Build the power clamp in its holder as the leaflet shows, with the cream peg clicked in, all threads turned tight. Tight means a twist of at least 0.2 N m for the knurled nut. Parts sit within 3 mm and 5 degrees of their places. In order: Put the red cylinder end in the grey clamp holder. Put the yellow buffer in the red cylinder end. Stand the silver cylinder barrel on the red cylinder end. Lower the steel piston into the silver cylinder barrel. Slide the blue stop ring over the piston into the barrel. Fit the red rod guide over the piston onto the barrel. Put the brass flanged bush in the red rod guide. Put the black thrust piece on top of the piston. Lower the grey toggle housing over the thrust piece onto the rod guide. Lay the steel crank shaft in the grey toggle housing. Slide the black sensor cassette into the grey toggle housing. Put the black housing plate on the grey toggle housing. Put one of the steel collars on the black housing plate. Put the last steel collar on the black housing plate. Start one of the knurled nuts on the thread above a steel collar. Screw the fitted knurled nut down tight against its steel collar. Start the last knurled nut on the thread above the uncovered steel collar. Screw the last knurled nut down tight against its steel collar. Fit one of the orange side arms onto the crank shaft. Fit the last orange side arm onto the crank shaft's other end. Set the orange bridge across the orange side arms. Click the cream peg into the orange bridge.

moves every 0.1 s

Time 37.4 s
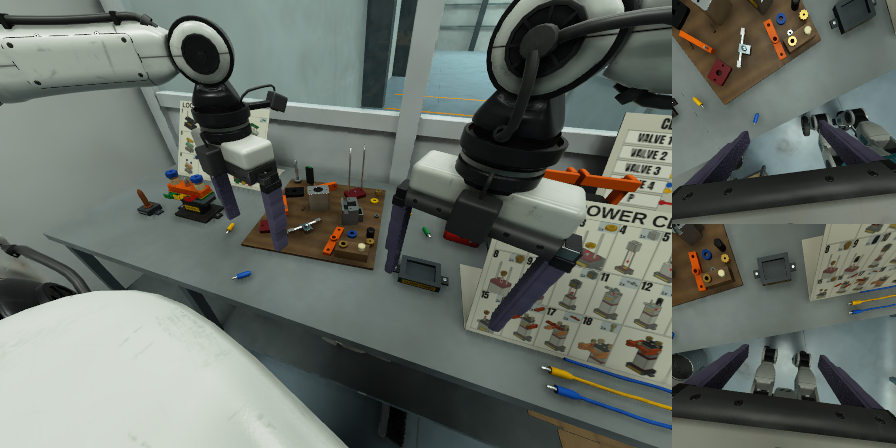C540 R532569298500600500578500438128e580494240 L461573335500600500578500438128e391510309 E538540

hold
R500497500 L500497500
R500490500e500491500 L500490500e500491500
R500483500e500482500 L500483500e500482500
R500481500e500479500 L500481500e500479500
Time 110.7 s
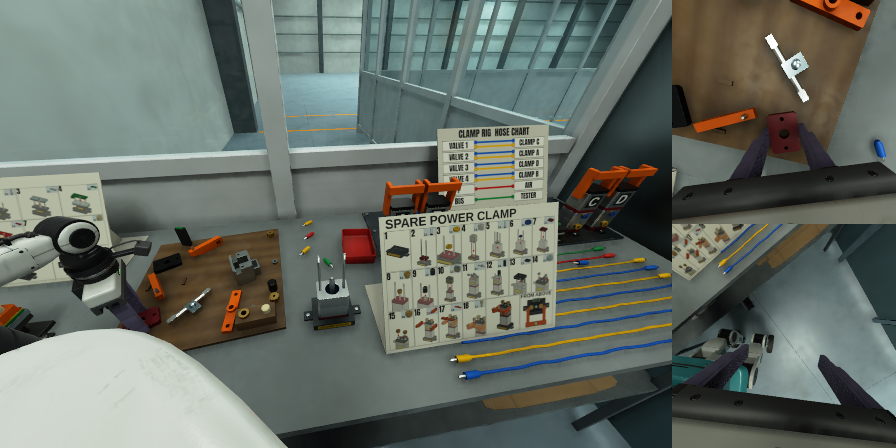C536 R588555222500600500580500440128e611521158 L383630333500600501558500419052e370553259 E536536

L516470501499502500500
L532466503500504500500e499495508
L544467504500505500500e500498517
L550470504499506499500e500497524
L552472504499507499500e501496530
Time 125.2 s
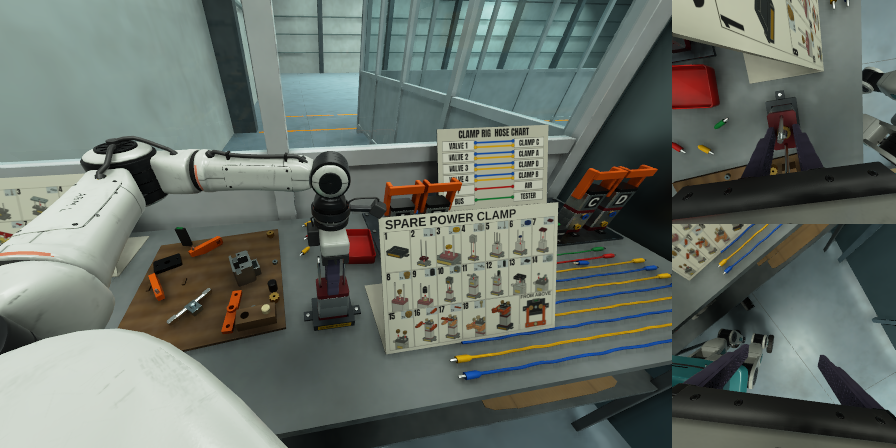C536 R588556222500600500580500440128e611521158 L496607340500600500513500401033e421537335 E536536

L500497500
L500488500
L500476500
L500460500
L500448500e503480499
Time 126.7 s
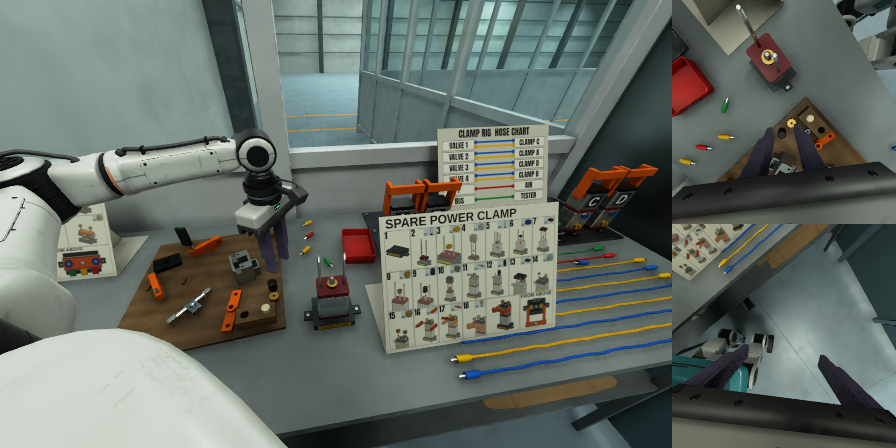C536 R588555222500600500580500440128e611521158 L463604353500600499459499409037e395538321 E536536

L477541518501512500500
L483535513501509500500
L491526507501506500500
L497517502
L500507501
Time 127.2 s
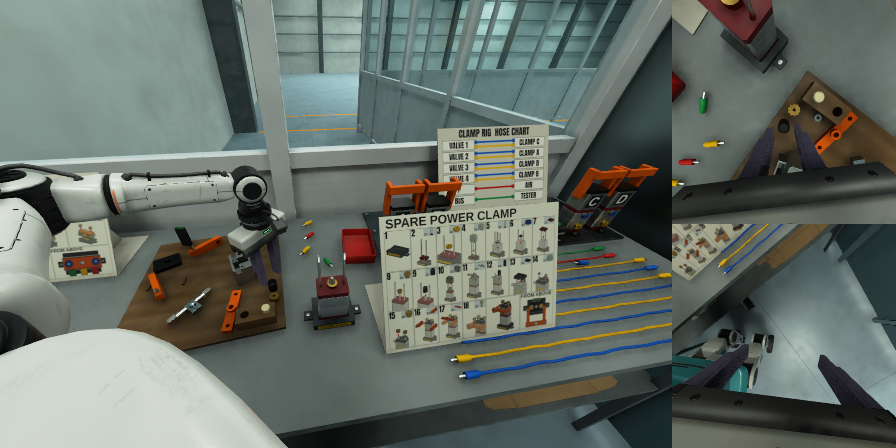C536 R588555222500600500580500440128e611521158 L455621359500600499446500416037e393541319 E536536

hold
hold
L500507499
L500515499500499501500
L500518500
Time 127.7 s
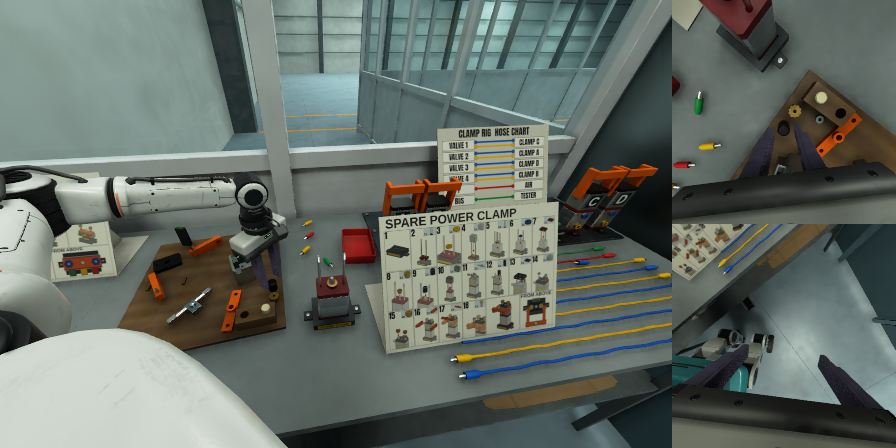C536 R588555222500600500580500440128e611521158 L455625359500600500446500416037e394541319 E536536

L500515500
L500509500
hold
hold
L500499500500500500463
hold
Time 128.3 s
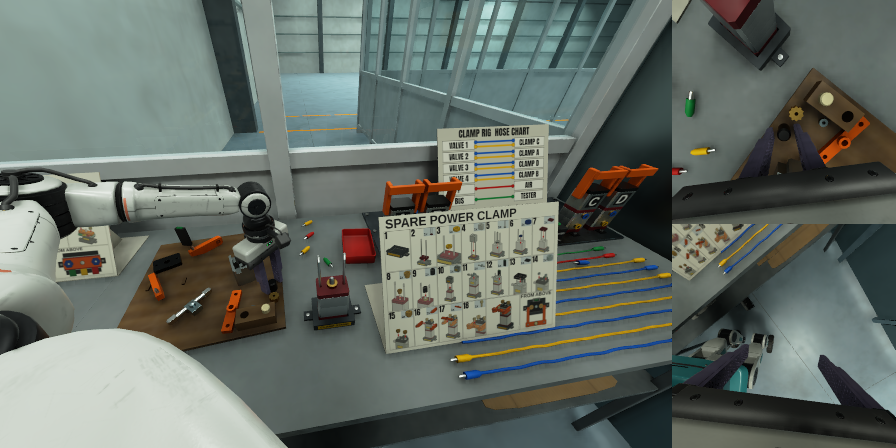C536 R588555222500600500580500440128e611521158 L455629359499600500446499416037e394542320 E536536

L500500500
hold
hold
hold
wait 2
L501491500501499499500
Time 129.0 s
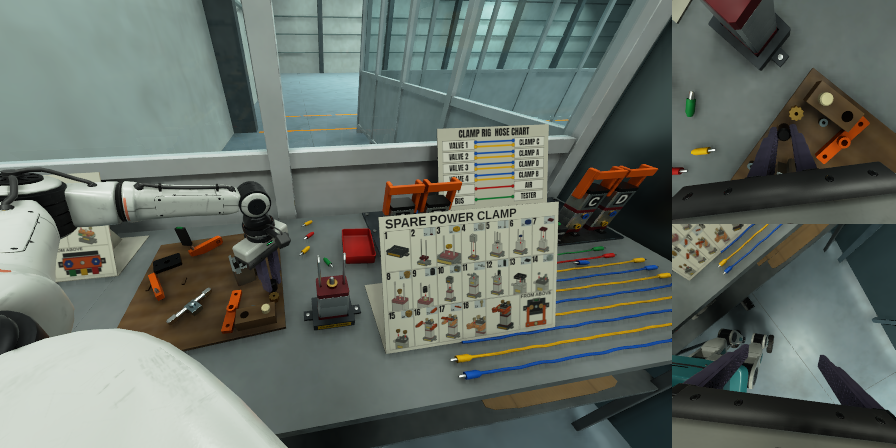C536 R588555222500600500580500440128e611521158 L455629358499600500446499416023e394542320 E536536

L504481499501498499500
L511468495500495500500
L520458491500491500500e506492507
L526452489500488500500e511490510
Re499499499 L528451488500486500500e515489512
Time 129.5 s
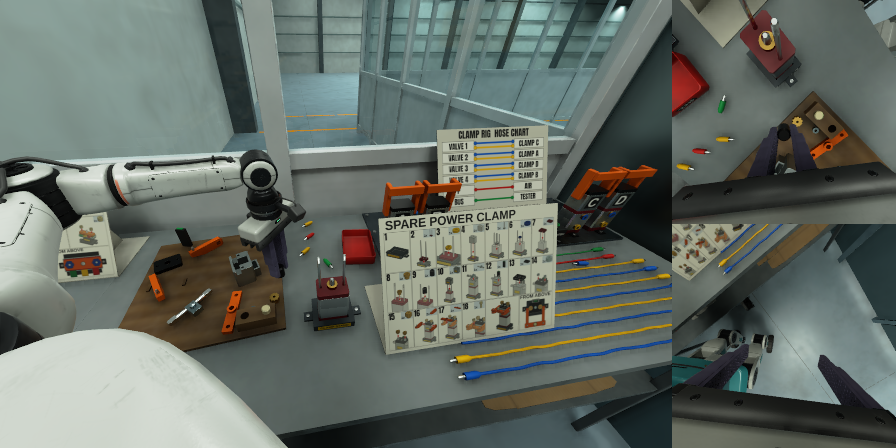C536 R588556222500600500580500440128e611521158 L465608354500600501461501408023e396540321 E536536

L529452487499486500500
L530453487499486500500
L532454486499485500500
L533455486500484500500
L535457485500483500500
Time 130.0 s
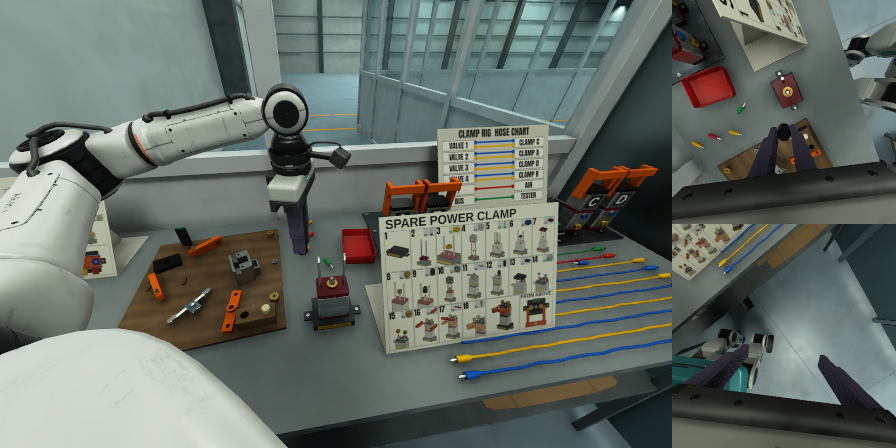C536 R588556222500600500580500440128e611521158 L482582347500600501489501401023e409532330 E536536

L536462484499482500500e533478513
L534480485499483500500
L528501488500486500500
L516522493500492499500
L506535498500497499500
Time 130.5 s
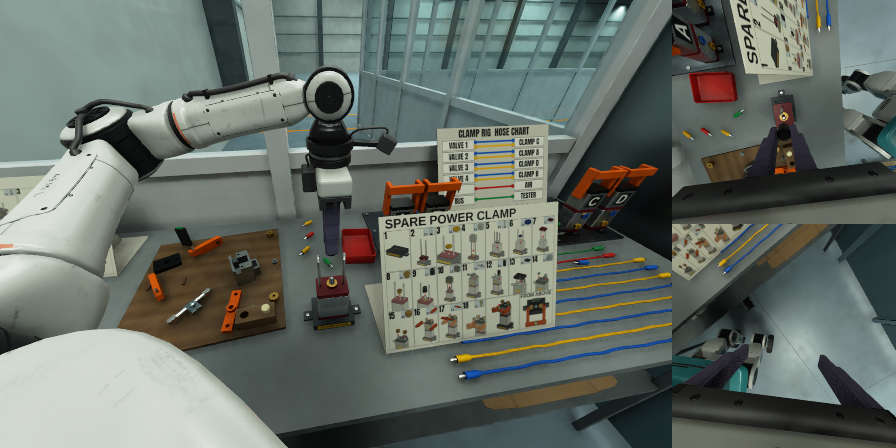C536 R588556222500600500580500440128e611520158 L496580340499600501513501401023e423526335 E536536

L500540501
L499537501
L500528500
L500518500
L500509500
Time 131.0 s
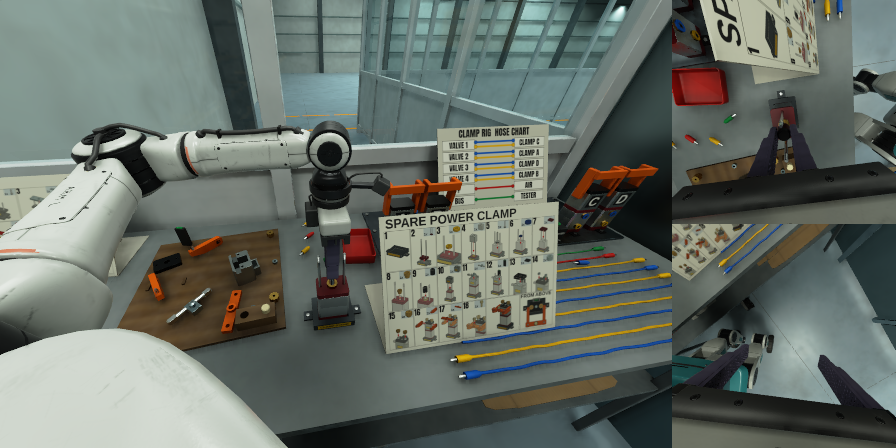C536 R588555222500600500580500440128e611521158 L496596340500600501513501401023e422533335 E536536

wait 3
L500500500
L500501500499501500500
L500503500
L500505500
L500506500
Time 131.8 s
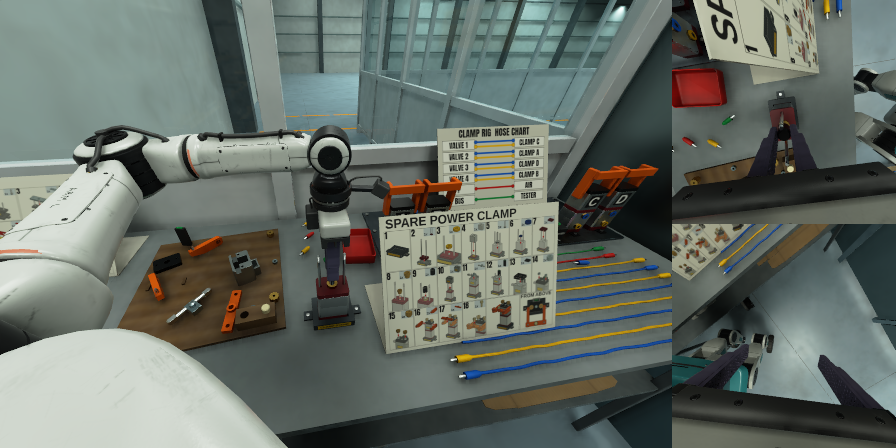C536 R588556222500600500580500440128e611521158 L496598341500600500512500401023e422534335 E536536

L500505500
L500505500
L500505500
L500505500
L500503500
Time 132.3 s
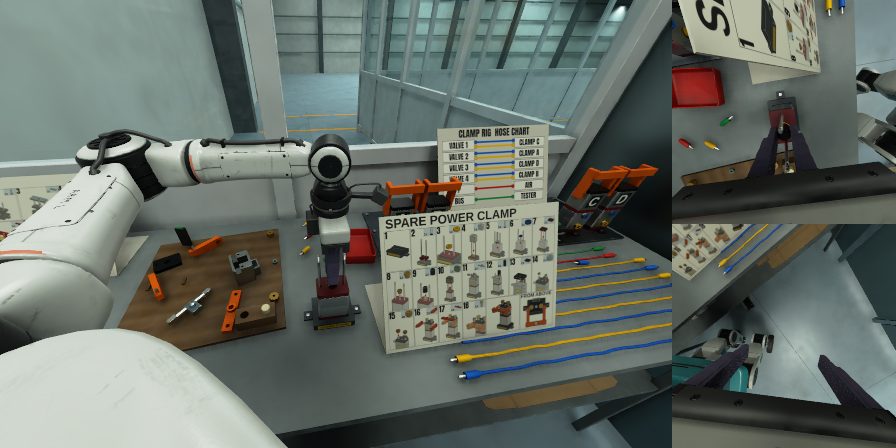C536 R588555222500600500580500440128e611521158 L496601341500600500512500401023e421535335 E536536

hold
hold
L499501500500500500510
L499501500500500500509e499496499
L500501500
hold
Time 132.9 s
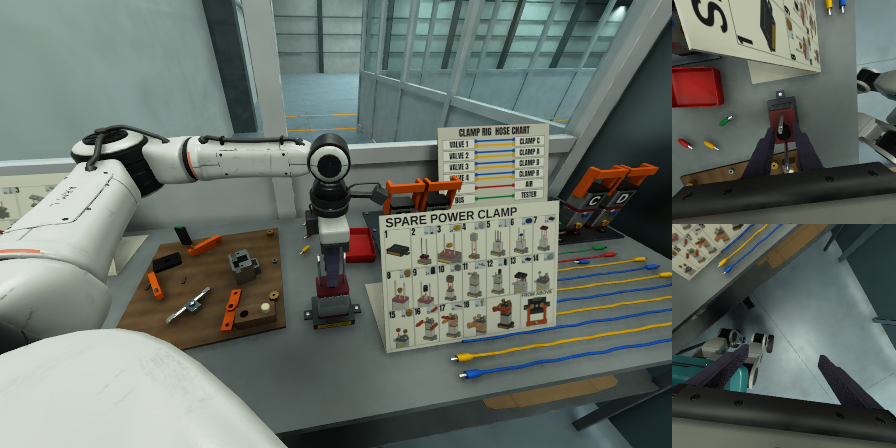C536 R588555222500600500580500440128e611520158 L496600340500600500512500401032e421533335 E536536

hold
hold
L500496500
L500487500
L500474500
L500459500
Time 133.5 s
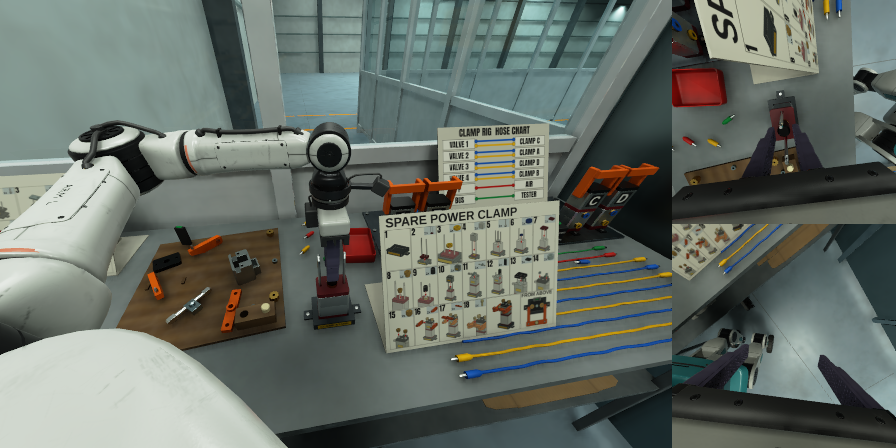C536 R588555222500600500580500440128e611520158 L496594340500600500512500401032e421531335 E536536

L496452502500499501500
L486454507500497501500
L473470513500495500540
L459496519500493500540e467504487
L451516522500492500540e461512483
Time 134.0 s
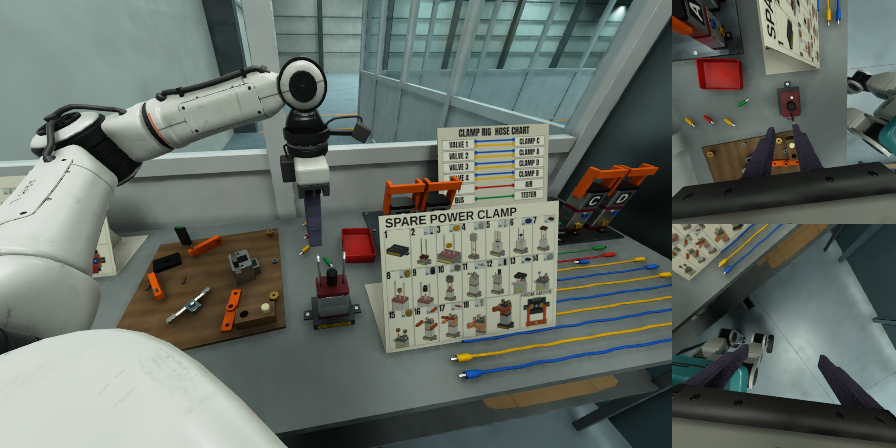C536 R588555222500600500580500440128e611520158 L485577346500600500520500402035e413528331 E536536

L450523522500492500540e463515481
L452524522500492501529e467514480
L453525522500492501500e471513480
L453526522500492501500e473511479
L453528522500492500500
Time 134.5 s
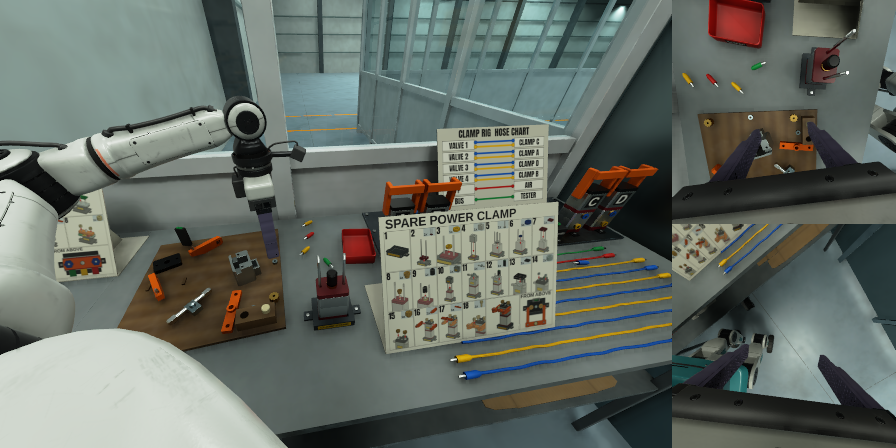C536 R588556222500600500580500440128e611521158 L458591359500600500535500406086e395536320 E536536

L454530521500492500500
L455530521501492501500
L459529519501493501500
L465527516501494500500
L475523511501496500500
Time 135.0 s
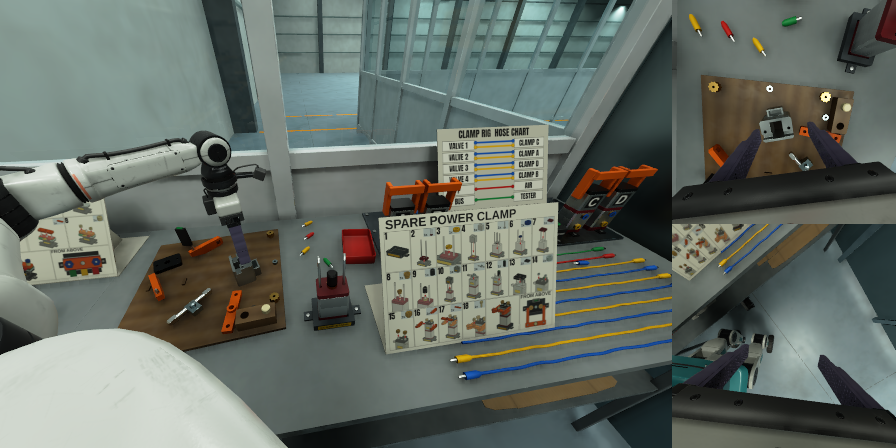C536 R588556222500600500580500440128e611521158 L435608370500600499547499412086e387540312 E536536

L488519505
L497514502
hold
L500501500
hold
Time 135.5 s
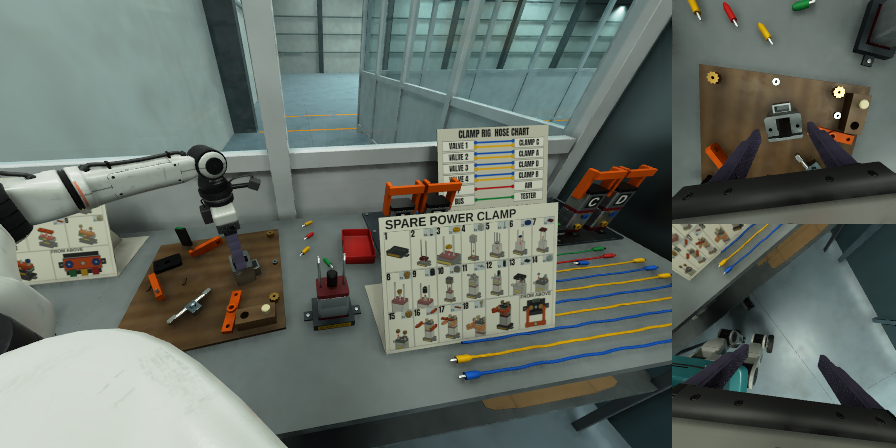C536 R588556222500600500580500440128e611521158 L432614371500600500549500413086e386540311 E536536

L500500500500499500500
hold
hold
L501506500
L501512501
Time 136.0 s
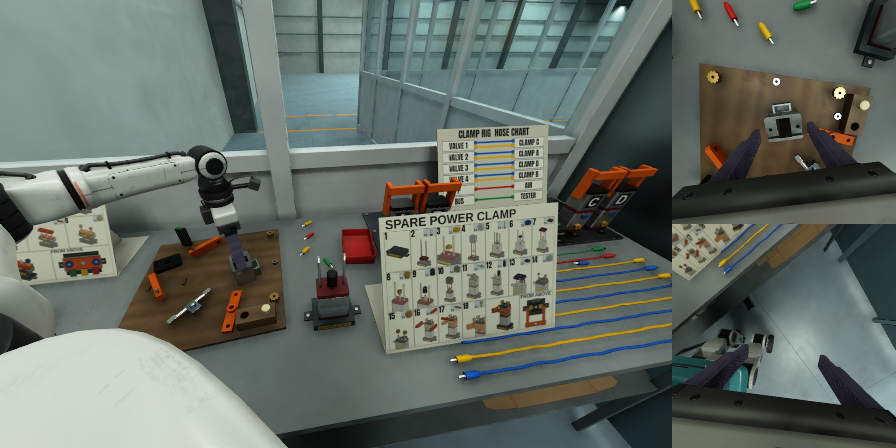C536 R588556222500600500580500440128e611521158 L432615371500600500549500413086e386540312 E536536

L501516501
L500517500
L500516500
L500512500
L500507500
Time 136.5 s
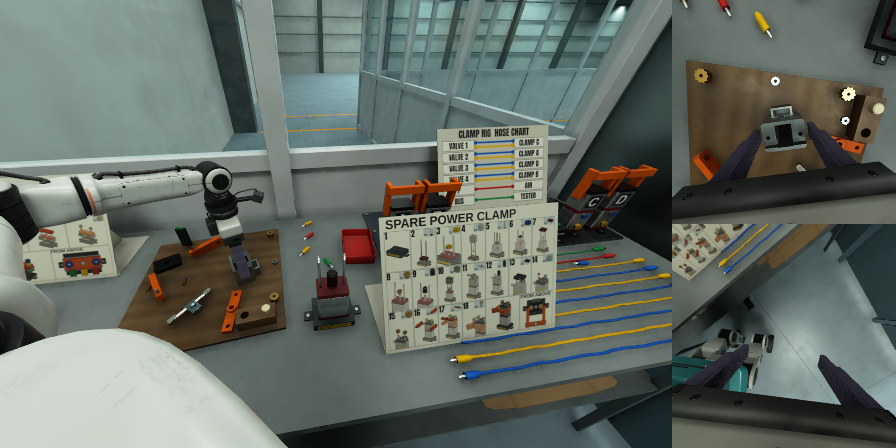C536 R588556222500600500580500440128e611521158 L432623371500600500549500413086e387541313 E536536

L500502500
hold
L500500500500500500460
L500500500500500500460
L500500500500500500460
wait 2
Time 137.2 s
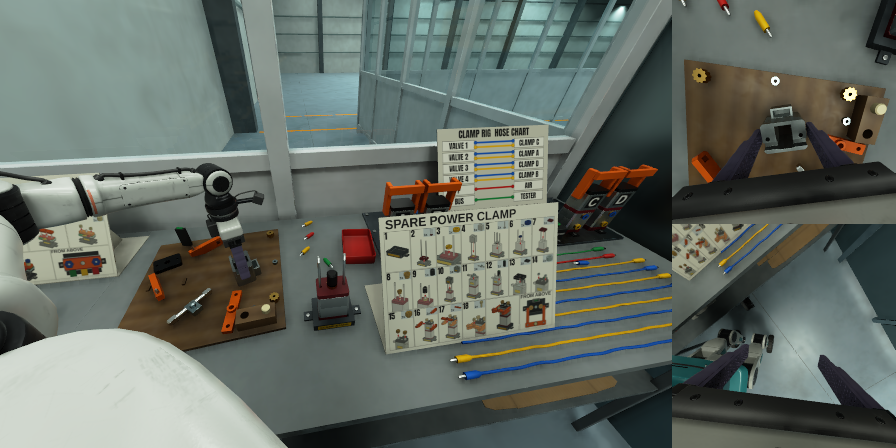C536 R588556222500600500580500440128e611521158 L432624371500600500549500413072e388541313 E536536

L500500500500500500460
L500500500500500500490
L500500500500500500490
L500500500500500500490
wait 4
L502490499500499500500
L507478499500497500500
L521466497500491500500
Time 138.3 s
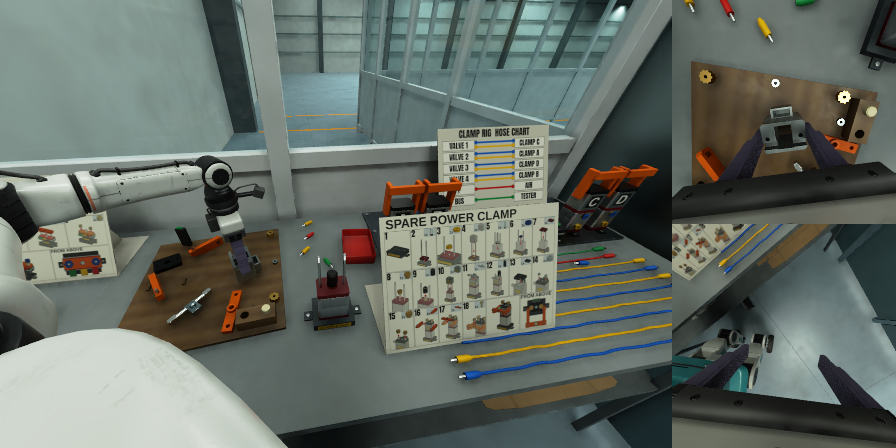C536 R588556222500600500580500440128e611521158 L434618371500600500553500415072e388540313 E536536

L534459493500484500500
L542456492500480500500
L545456491500479500500
L546457489500479500500e522489519
L546457486500478499500e524485519
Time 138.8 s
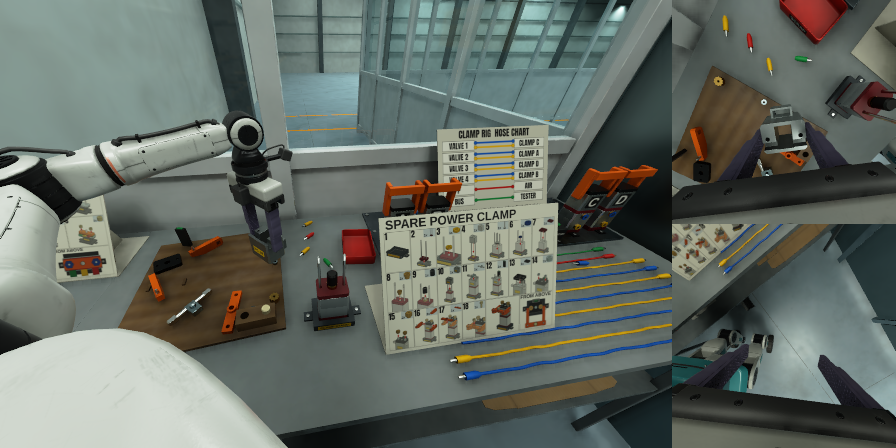C536 R588556222500600500580500440128e611521158 L458594365499600500581501442072e396537321 E536536

L545459483500477499500
L545461479500476500500
L545462475500476500500
L544464472500476499500
L543467469500475499500e531480512
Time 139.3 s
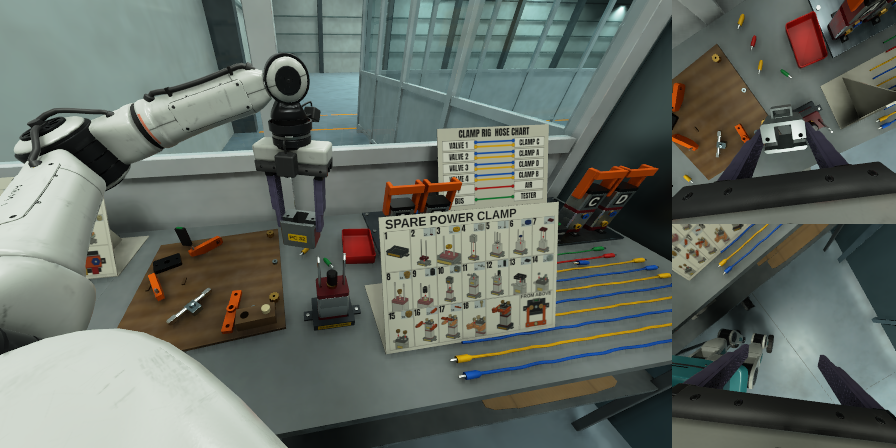C536 R588556222500600500580500440128e611521158 L482573352500600500599500484072e412528331 E536536

L541471468500475500500e532478510
L534485472500479500500e526485507
L526501479500484499500e518494505
L514512489499491499500e507502503
L504515497e500504501
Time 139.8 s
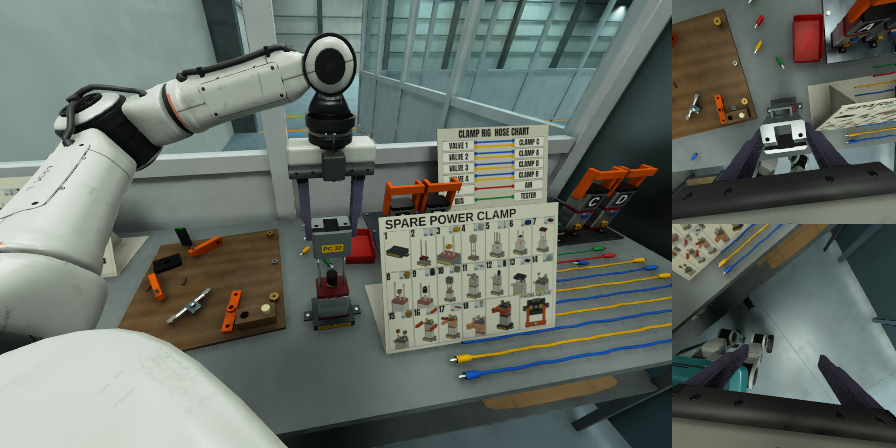C536 R588556222500600500580500440128e611521158 L496571340499600500599501513072e424522334 E536536

L500510500
hold
L500499500
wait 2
L500500500
L500502500
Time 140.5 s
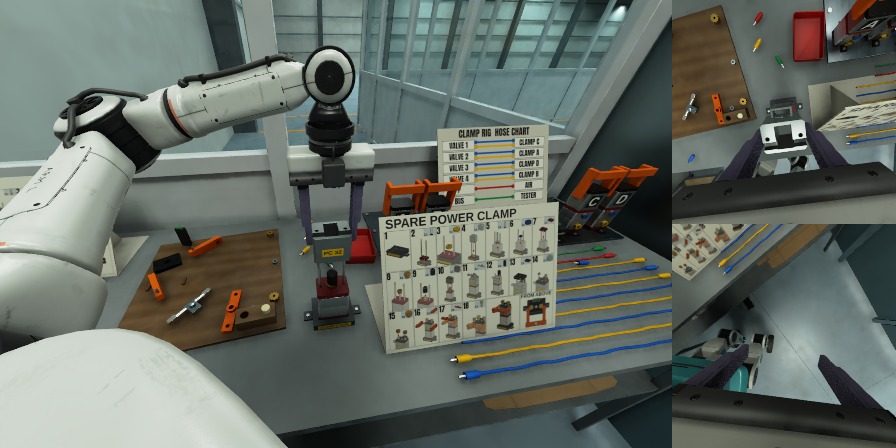C536 R588556222500600500580500440128e611521158 L496573340500600500599500513072e424523334 E536536

L500503500
L500504500
L500504500
L500504500
L500504500500500499500
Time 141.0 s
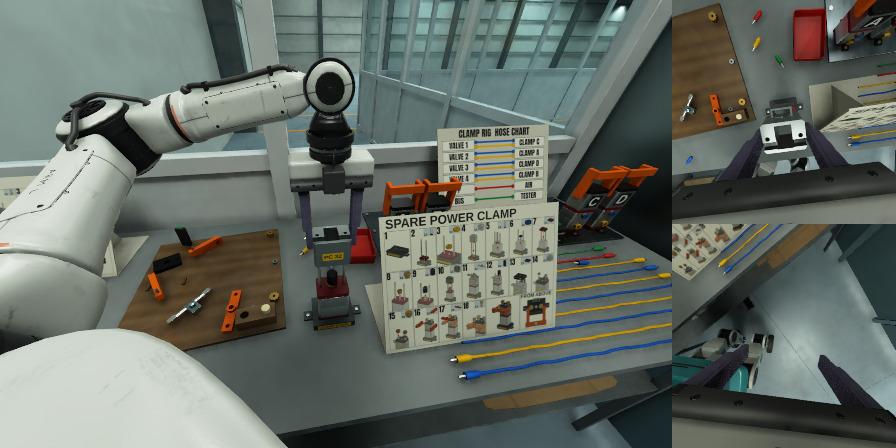C536 R588556222500600500580500440128e611521158 L496576341500600500599500513072e423524334 E536536

L500503500
hold
hold
hold
L500508500
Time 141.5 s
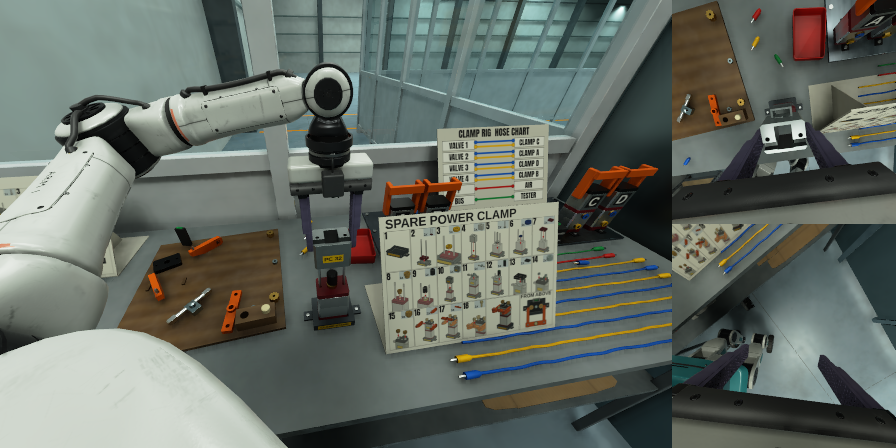C536 R588556222500600500580500440128e611521158 L496578341501600500599500513072e423525334 E536536

L500519500500500501500
L499528500
L500531500
L500530500
L500525500501500500500
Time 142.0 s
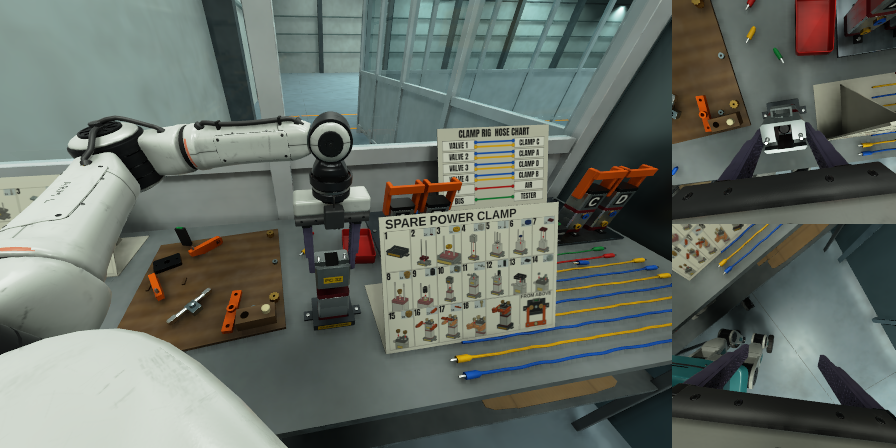C536 R588556222500600500580500440128e611521158 L496594341499600500599501513072e422531335 E536536

L499518500
L499510500
L500504500
hold
hold
L500499500500500500500
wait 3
L500500500500500500510
L500500500500500500509
hold
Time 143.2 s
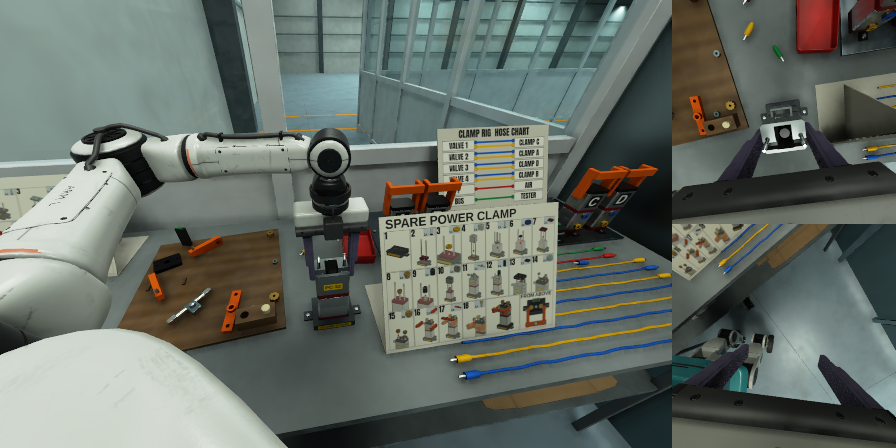C536 R588556222500600500580500440128e611521158 L496598341500600500599500513072e421533335 E536536

hold
hold
hold
L500497500
L500488500
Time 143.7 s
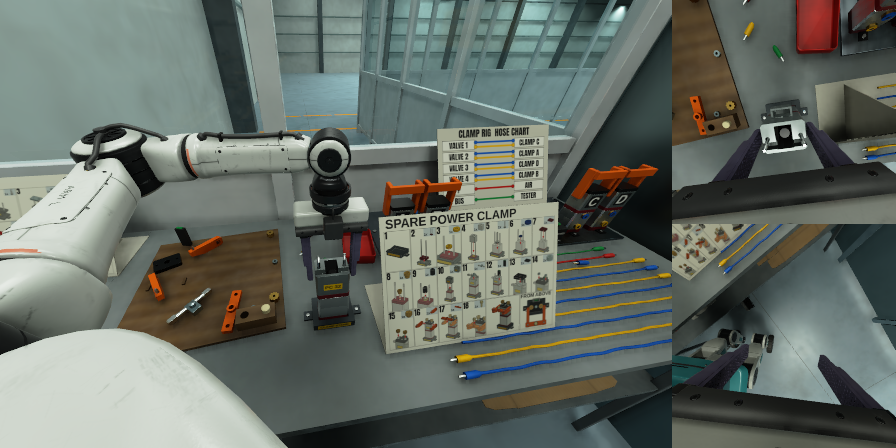C536 R588556222500600500580500440128e611521158 L496598341500600500599500513081e421533335 E536536

L500475500
L500459500
L494452500500504500500
L479459500500515500500
L463477500500527500460
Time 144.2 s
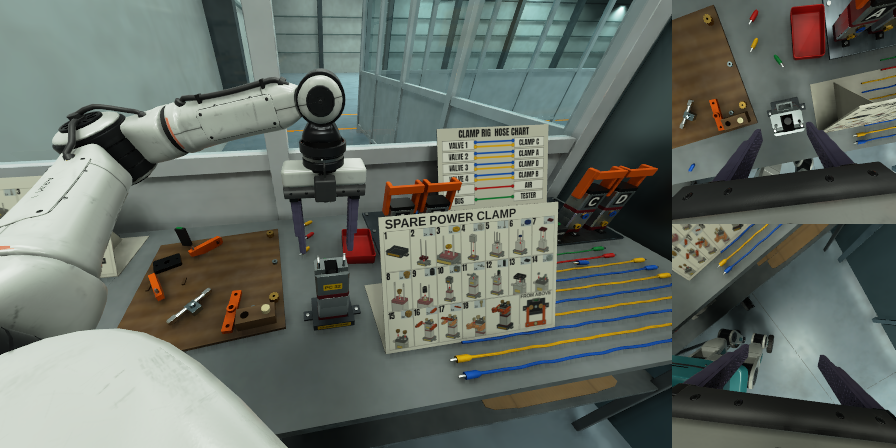C536 R588556222500600500580500440128e611521158 L492577341500600500600500503081e419527334 E536536

L451500500500536501460
L445517501500540501460
L444524501500542501500
L445525500500542501500
L446526500500541501467
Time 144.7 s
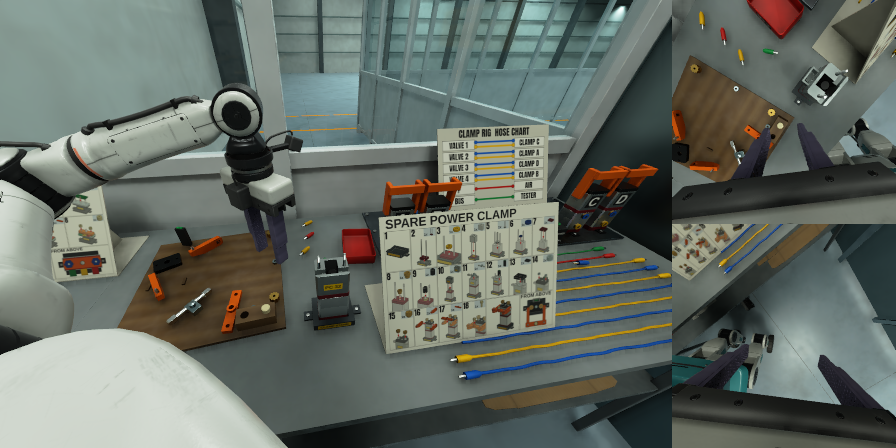C536 R588556222500600500580500440128e611521158 L463585341501600500575500434041e393536319 E536536

L446527500500541501500
L447528500500540501500
Re500500499 L448530500500540501500e473512457
L448531500500539501500e478513457
L449531501500538500500
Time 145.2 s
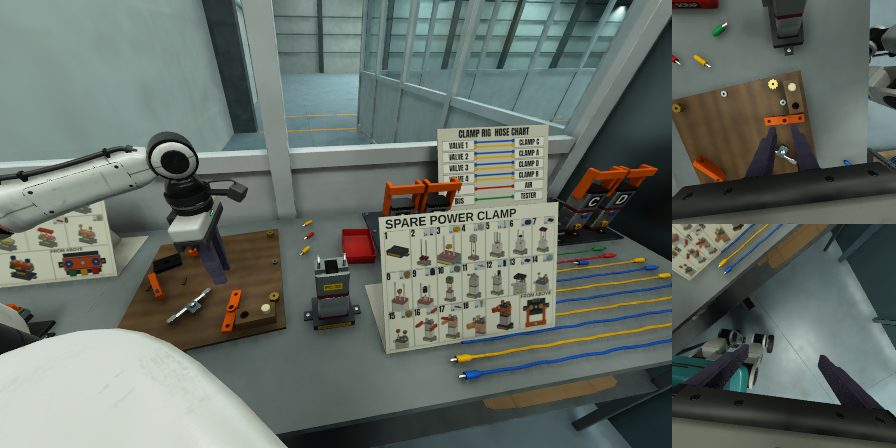C536 R588556222500600500580500440128e611521158 L433601341500600500509500400027e376543294 E536536

L450532501500538500500
L454530500501535501500
L462527500501529501500e494501477
L473524500501521501500e497504485
L486520500501512500500e499502493
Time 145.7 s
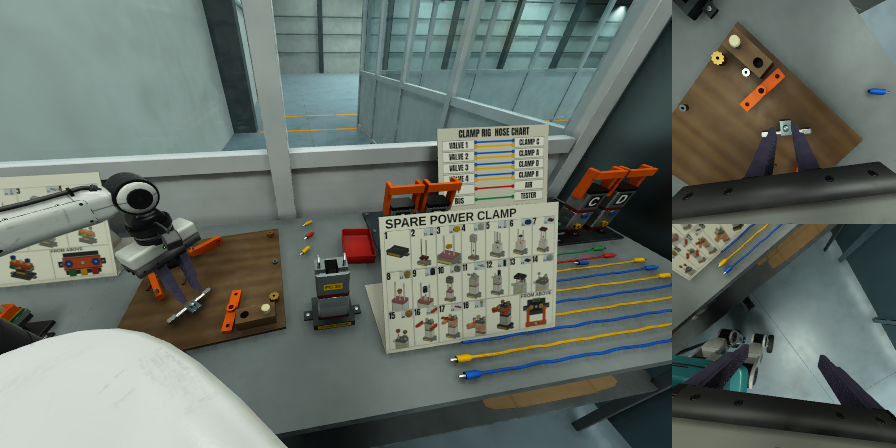C536 R588556222500600500580500440128e611521158 L411617342500600500452500412027e370544279 E536536

L495514501
L498507500
L500501500500500501500
hold
hold
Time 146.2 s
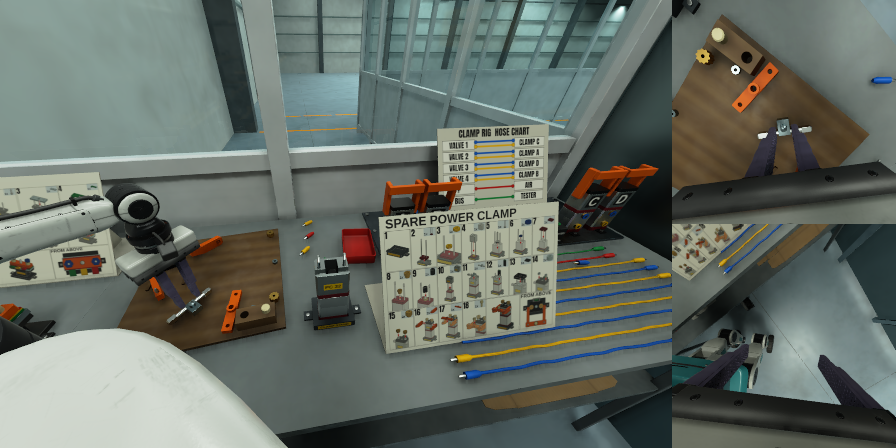C536 R588555222500600500580500440128e611520158 L409621342500600500449500414027e370544279 E536536

L500506501
L500512501
L500514501
L501512500
L500507499
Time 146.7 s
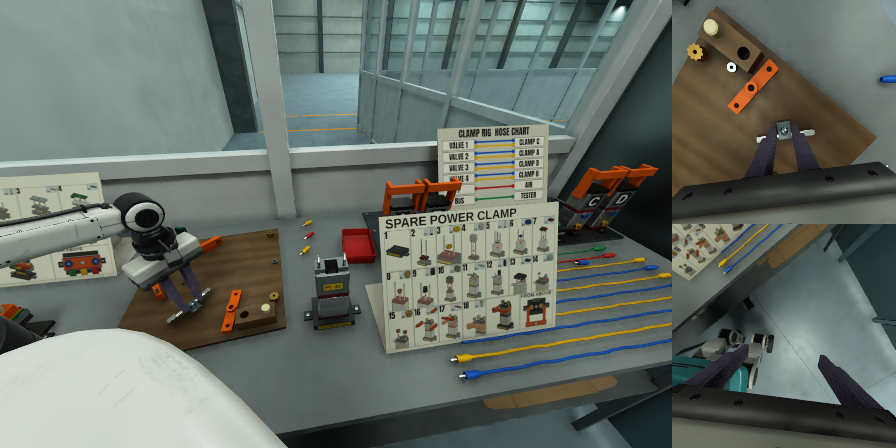C536 R588555222500600500580500440128e611520158 L410626342500600500449500414027e371543280 E536536

L500502500
hold
L500500500500500500473
hold
hold
hold
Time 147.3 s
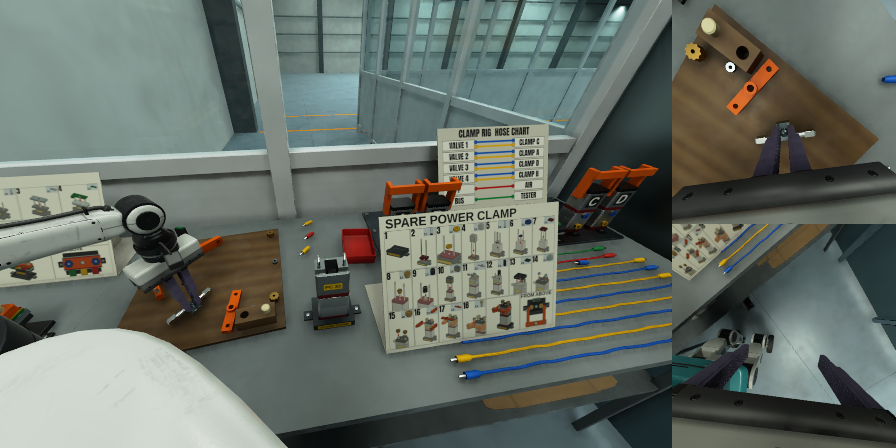C536 R588555222500600500580500440128e611520158 L410627342500600500449500414013e371543280 E536536

hold
hold
L501491500500498500500
L506481500500495499500
L519473500500487499500e502503506
L532467500500477500500e504504515
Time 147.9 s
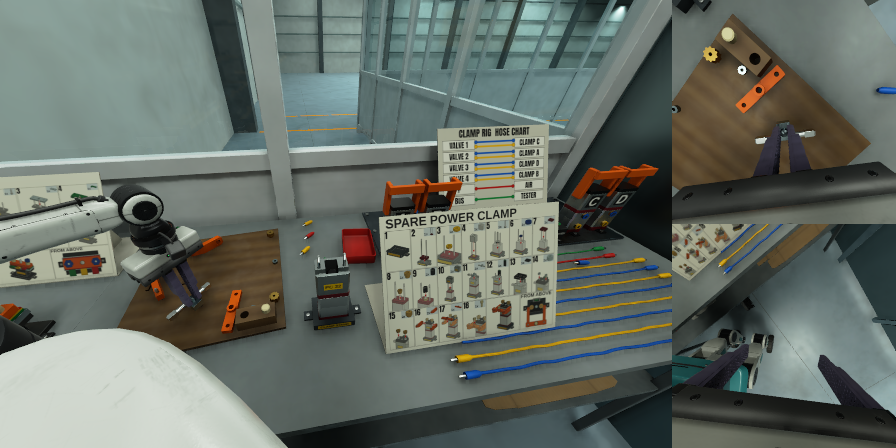C536 R588555222500600500580500440128e611520158 L413620342501600500458500409013e371544280 E536536

L541464500500470501500e507501525
L546464499500467500500
L547465499500465500500
L547465499499465499500
L548466500499464499500
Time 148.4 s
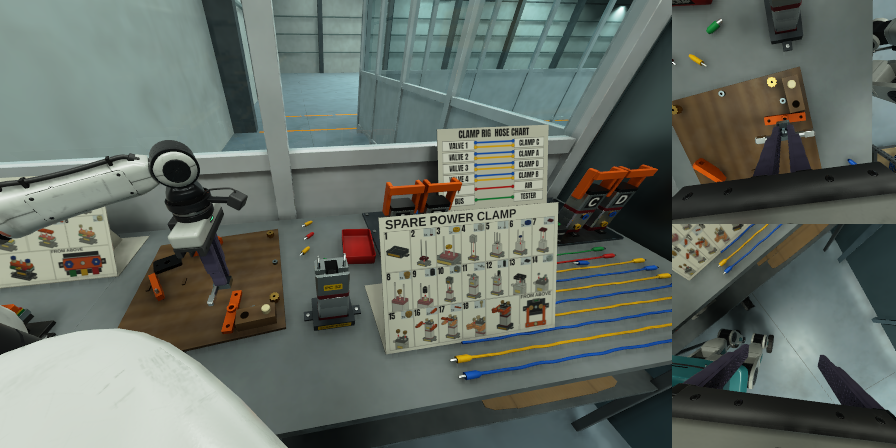C536 R588556222500600500580500440128e611521158 L438601341500600500519500402013e377542298 E536536

L549467500500463500500
L549468499500463500500
L550469499499462499500
L551471499499461499500
L552472499500461499500e542481534
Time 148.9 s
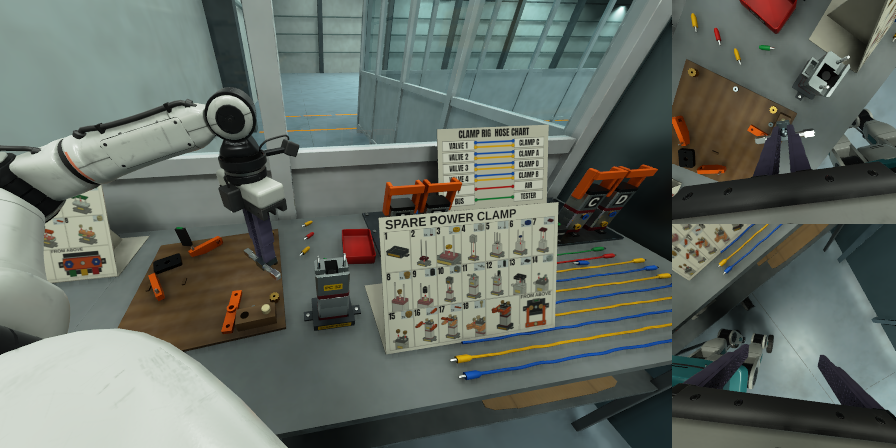C536 R588556222500600500580500440128e611521158 L466583341500600499579500439013e396535321 E536536

L553473499500461500500e545477530
L552476499500461500500e546477525
L550484499500462499500
L545495499500466499500
L528514500500479499500
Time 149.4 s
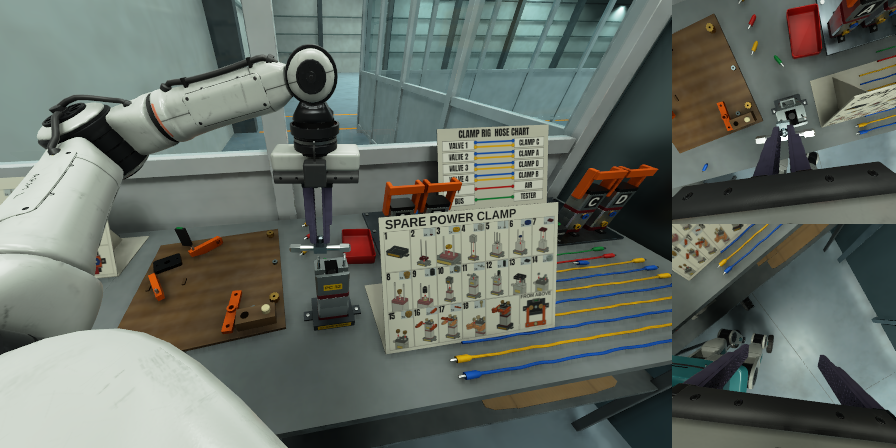C536 R588556222500600500580500440128e611520158 L493573340500600499600500506013e421524334 E536536

L511529500501491499500
L501528500
L499519500
L500509500
L500503500
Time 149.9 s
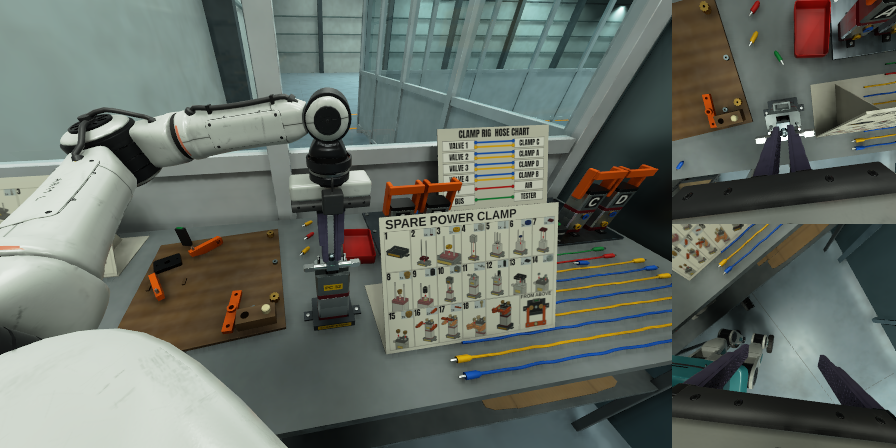C536 R588556222500600500580500440128e611521158 L496585340501600500599499514013e422528335 E536536

hold
hold
hold
L500501501
L500503502499501501500
L499504502
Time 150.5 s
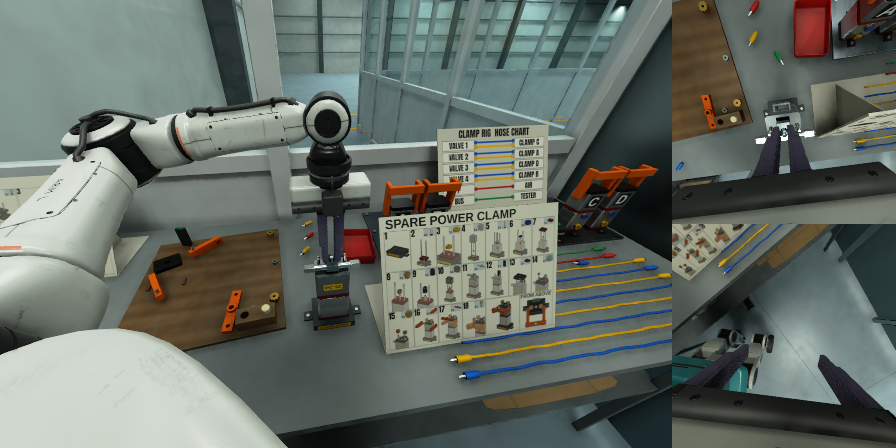C536 R588556222500600500580500440128e611521158 L496586340500600499599500513013e422529335 E536536

L500504501
L500505500
L500505499
L499505500
L499505500
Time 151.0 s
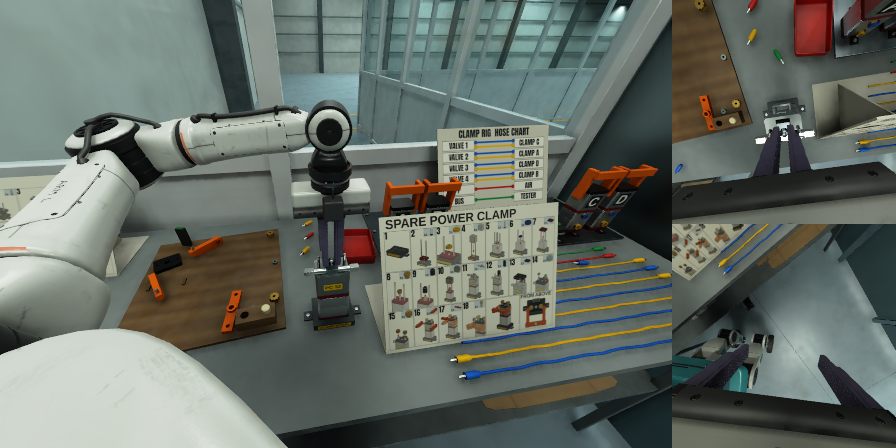C536 R588556222500600500580500440128e611521158 L496589341500600499599500513013e422530335 E536536

L500505500
L500505500
L500504500
L500502500
hold
